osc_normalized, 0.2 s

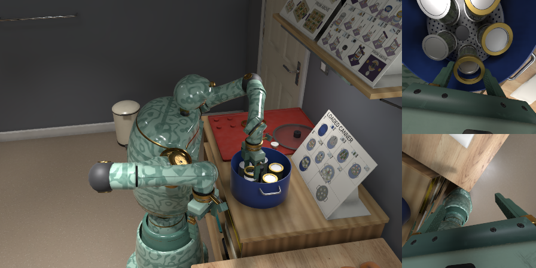R 229 -419 195, 0 0 -100, -48 -88 0, 110. L 392 -62 142, -1 0 -100, 50 -87 0, 63. Base. Camera 319 -1267 1100, -9 83 -54, 99 10 -1

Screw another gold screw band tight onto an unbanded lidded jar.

[0.000, 0.000, 0.000, 0.000, 0.000, 0.000, -1.00, 0.003, 0.003, -0.013, 0.000, 0.000, 0.000, 0.03, 0.000, 0.000, 0.000]
